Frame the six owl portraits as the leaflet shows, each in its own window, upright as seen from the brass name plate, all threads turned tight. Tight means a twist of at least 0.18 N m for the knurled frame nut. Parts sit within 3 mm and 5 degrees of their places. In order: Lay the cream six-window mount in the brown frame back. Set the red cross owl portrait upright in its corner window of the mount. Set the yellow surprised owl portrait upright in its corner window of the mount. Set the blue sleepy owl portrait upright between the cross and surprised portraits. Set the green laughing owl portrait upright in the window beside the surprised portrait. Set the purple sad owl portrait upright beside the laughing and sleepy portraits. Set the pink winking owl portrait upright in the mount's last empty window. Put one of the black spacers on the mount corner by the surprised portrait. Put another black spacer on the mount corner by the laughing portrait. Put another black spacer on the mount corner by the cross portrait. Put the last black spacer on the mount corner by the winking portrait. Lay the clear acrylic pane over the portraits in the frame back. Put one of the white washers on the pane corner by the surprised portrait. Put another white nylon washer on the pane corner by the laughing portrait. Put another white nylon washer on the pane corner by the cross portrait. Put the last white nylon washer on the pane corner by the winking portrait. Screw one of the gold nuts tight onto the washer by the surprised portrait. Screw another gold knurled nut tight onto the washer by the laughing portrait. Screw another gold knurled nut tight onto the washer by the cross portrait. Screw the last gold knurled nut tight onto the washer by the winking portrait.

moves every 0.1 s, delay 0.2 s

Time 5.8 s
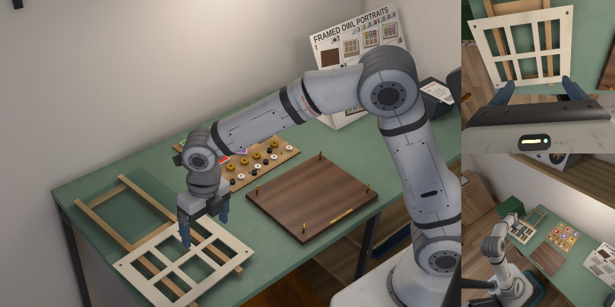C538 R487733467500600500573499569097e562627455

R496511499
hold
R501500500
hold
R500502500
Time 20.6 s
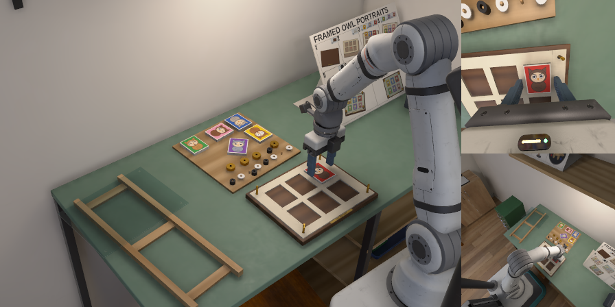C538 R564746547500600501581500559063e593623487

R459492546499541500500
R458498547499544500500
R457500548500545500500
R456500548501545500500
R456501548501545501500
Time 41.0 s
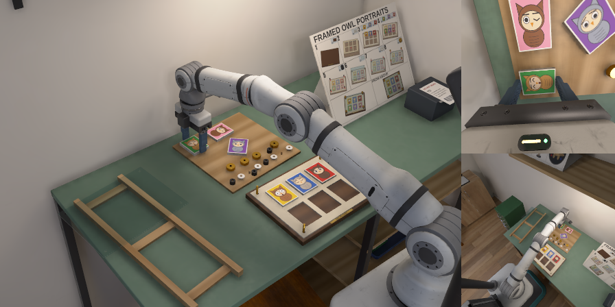C538 R477754580500600500567500426069e543683516

R524468477500501500500
R536479466
R544491459499501500500
R547499455498501500500
R548500454
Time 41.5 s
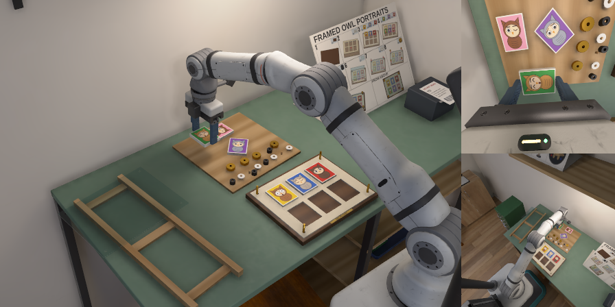C538 R490740567499600500566501425069e554654505

R548500454499501499500
R548500454499501499500
R548500455498501499500
R548500455498501499500
R548500455498502499500
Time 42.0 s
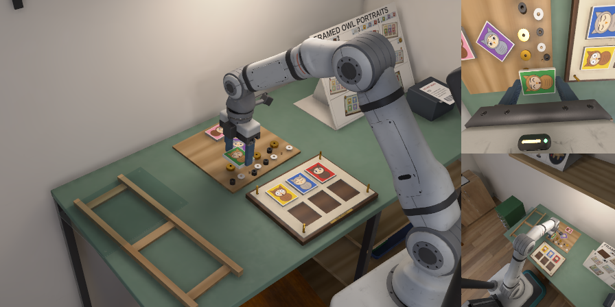C538 R514740543499600499565500424069e570632489

R548501454
R548501455499501500500
R547500455499501500500
R545499458
R541500461498501499500
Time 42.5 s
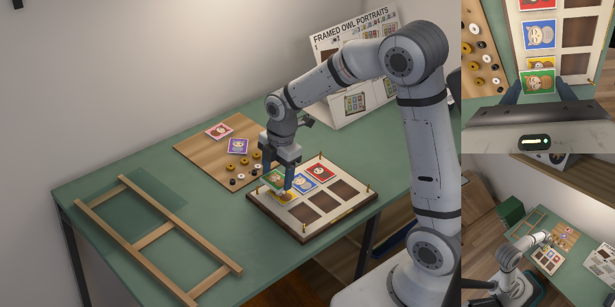C538 R538741519499600497563499422069e588619472

R529506473
R515513485
R505512495
hold
hold
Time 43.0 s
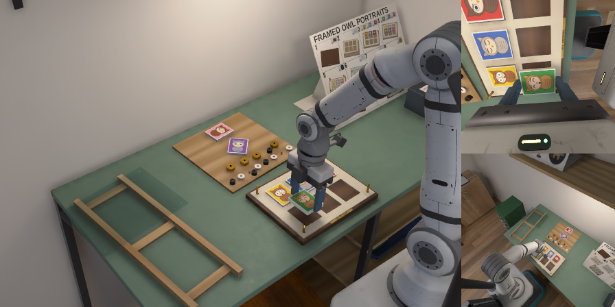C538 R551744507499600496562497422069e595616465

hold
hold
hold
R500508500
R500515500
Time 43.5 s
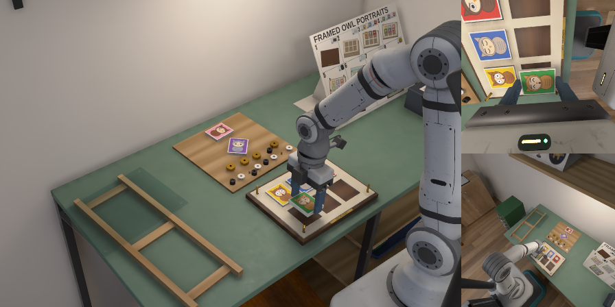C538 R551744507499600496562497422069e595616466

R499517500
R500513500
R500509500
R500507500
R500504500
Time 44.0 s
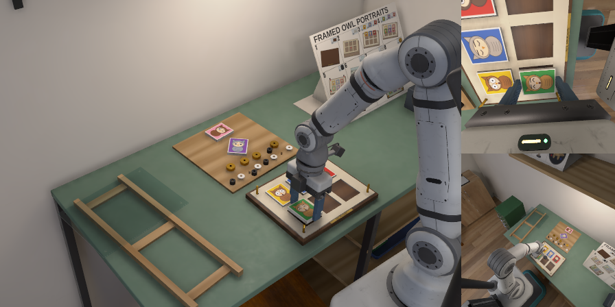C538 R551751507499600495562497422069e590618470

R500502501
R501501503
R501501504501500500500
R500502503502500500500
R500502501503500499500
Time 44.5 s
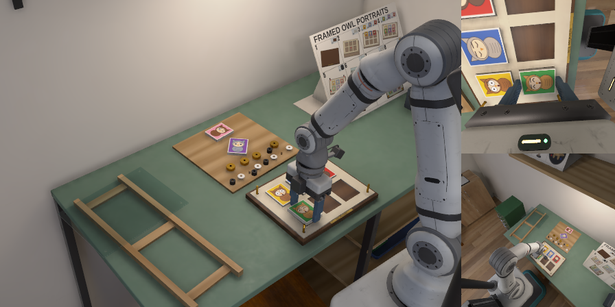C538 R551753508499600496562497422069e589619471

R500502501503500499500
R500502500503500500500
R500501500502500500500
hold
hold
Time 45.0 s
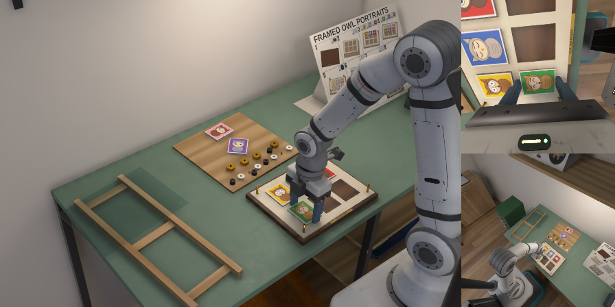C538 R551753508500600500562500422069e589619470

R500500500500500500510
R500500500501500500508
hold
hold
R500497500
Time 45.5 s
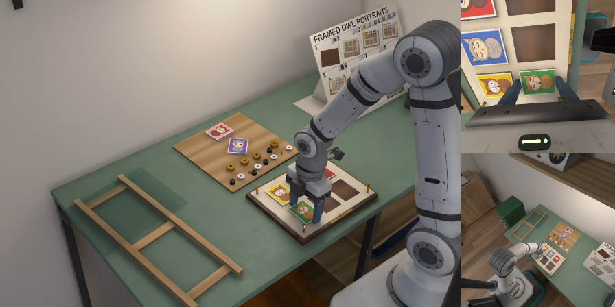C538 R551753508500600501562500422077e589619470

R500483501
R498469504500499500486
R487468521500493500500
R475477540499487500500
R467489554499483500500
